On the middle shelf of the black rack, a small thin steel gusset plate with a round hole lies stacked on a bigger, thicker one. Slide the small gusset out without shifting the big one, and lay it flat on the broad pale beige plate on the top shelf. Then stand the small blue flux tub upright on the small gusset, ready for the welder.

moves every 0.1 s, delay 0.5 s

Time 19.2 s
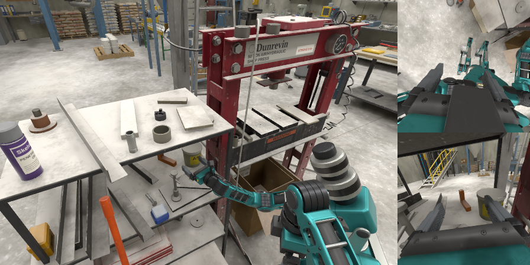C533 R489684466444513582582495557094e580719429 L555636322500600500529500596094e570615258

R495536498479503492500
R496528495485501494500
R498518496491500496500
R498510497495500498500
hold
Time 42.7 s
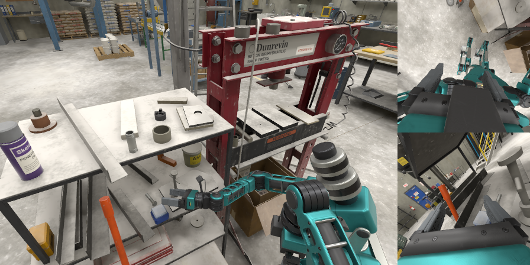C533 R464689407404514522526539588094e572695440 L555636322500600500529500596094e569615258

R500510498505506496500
R500504499
R500501500501501499500
hold
hold
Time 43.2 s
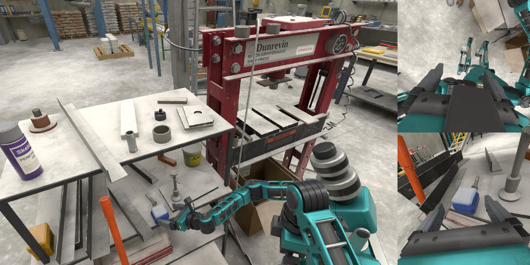C533 R464711403421536550555504584094e564694421 L555636322500600500529500596094e569615258

R497501502
R494502504
R490504506499501500500
R487506509
R485507510
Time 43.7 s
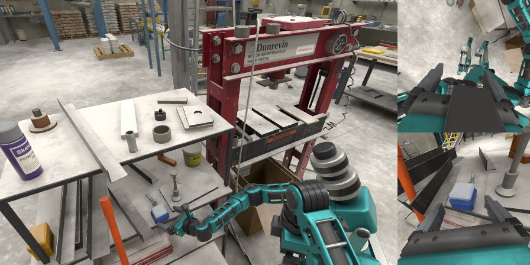C533 R464712403424536555558499581094e563694418 L555636322500600500529500596094e569615258

R484507512
R485507511
R487507510
R489505508
R491504506
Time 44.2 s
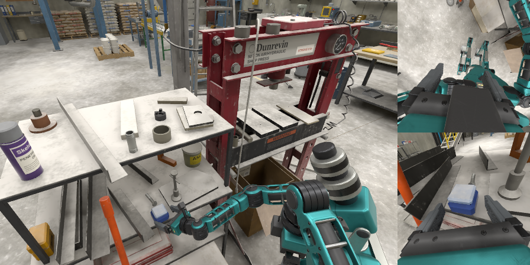C533 R459715406425537555559500581094e562693415 L555636322500600500529500596094e569615258

R493503505
R496502503
R498501501
hold
hold
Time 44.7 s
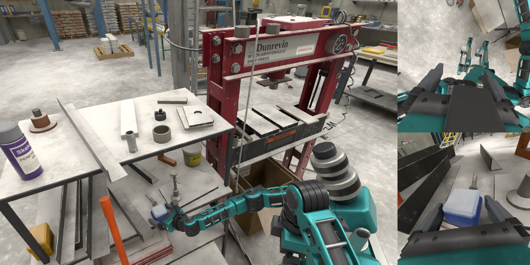C533 R451718412425536555559500581094e561691407 L555636322500600500529500596094e569615258

R500500500500500501470
hold
hold
hold
R500500500
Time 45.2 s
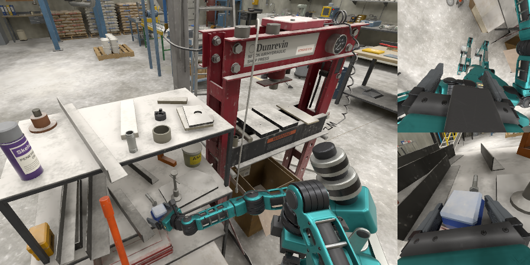C533 R449719413425536555559500581094e561690405 L555636322500600500529500596094e569615258

R501497500
R501493499
R502486499
R502482498
R502485499
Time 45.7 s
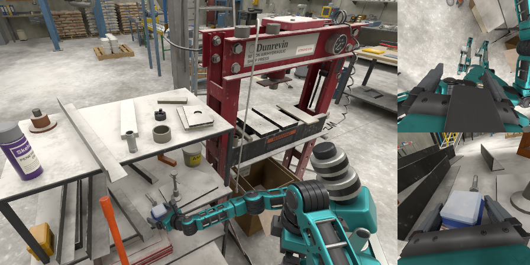C533 R449719413424536555559501581093e561690405 L555636322500600500529500596094e569615258

R502490498
R501495499
hold
hold
hold
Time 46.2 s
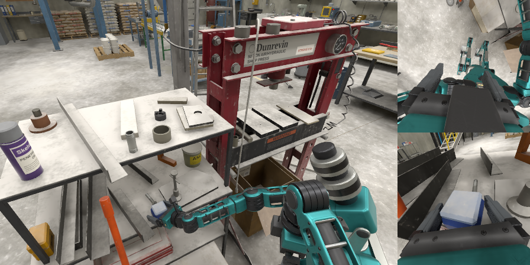C533 R450713412424536555559501581093e560689409 L555636322500600500529500596094e569615258

R502496499501501500500
R506490497
R511479495501501500500
R516468495501502499500
R520457495501503499500
R522450496501503500500
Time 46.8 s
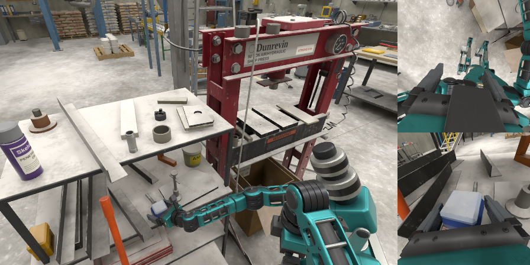C533 R451711412425536556559500580093e560688409 L555636322500600500529500596094e569615258

R523446497501502500500
R523445497501502500500e499474511
R522444498501502500500
R522443499501502500500
R521443500
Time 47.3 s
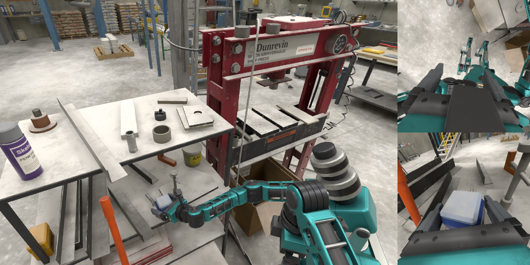C533 R460692409427535559562499578093e561683418 L555636322500600500529500596094e569615258

R520443501
R520444503
R519444505500501501500
R518445509
R517446514500500501500
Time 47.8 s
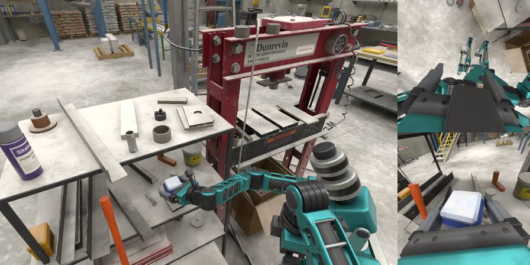C533 R473661408429534561564498577093e561669423 L555636322500600500529500596094e569615258

R517448521
R516452528499500501500
R515459535499501501500
R513465543
R511473549499502500500
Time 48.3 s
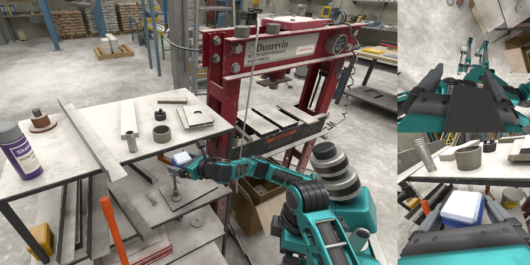C533 R483631413429534561565498576093e564652424 L555636322500600500529500596094e569615258

R510480552499503500500
R509488554499503500500
R508494555500504500500
R506499553500504500500
R505502546500504499500
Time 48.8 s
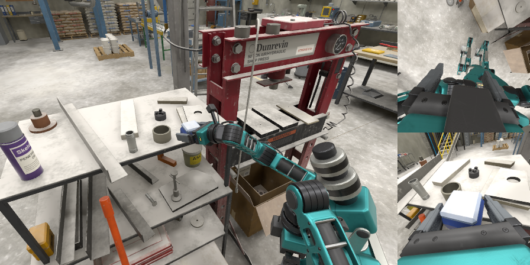C533 R490609434430534562566500575093e571642432 L555636322500600500529500596094e569615258

R504506535500503499500
R503508524500502500500
R502510514
R501510507500501500500
R500509502
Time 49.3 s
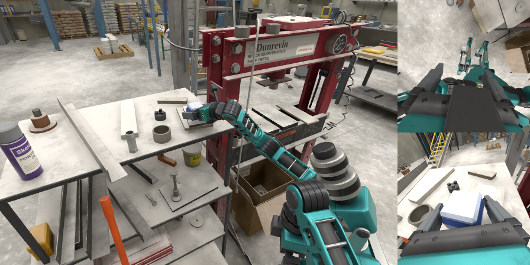C533 R494607463434536566571500570093e577642442 L555636322500600500529500596094e569615258

R500509500
R500506500
R500503500
hold
hold
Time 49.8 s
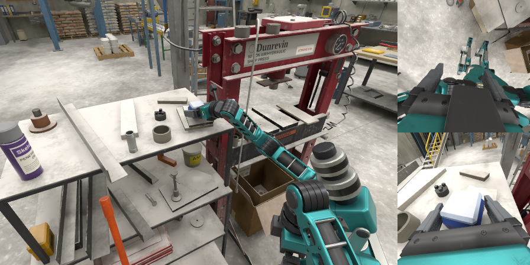C533 R495612471436536568573500569093e578646447 L555636322500600500529500596094e569615258

R500501500500500500510
hold
hold
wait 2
R501500500500504499500
R501500501500508500500
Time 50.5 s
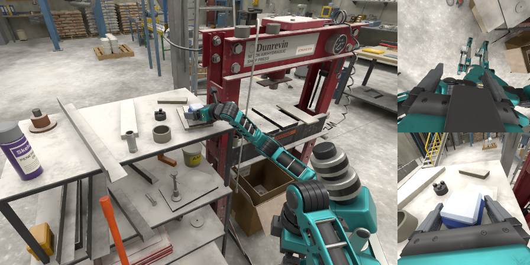C533 R495614471436536568573501568093e579647449 L555636322500600500529500596094e569615258

R502500499500511500500
R504500498500513500500
R505499497501513500500
R504499497501511500500
R502500498500506500500
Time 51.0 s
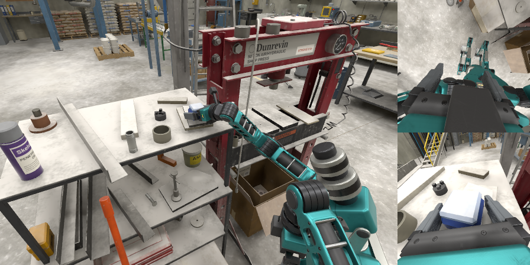C533 R495614471439536571576500565094e578646447 L555636322500600500529500596094e569615258

R501500499
hold
hold
R501498497
R504497493
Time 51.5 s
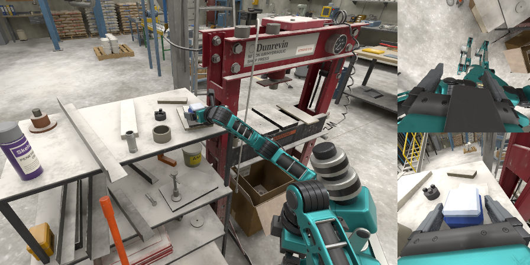C533 R497614470455536582588500548094e574643440 L555636322500600500529500596094e569615258

R507494486
R510491480
R513488475
R515486472
R516485470
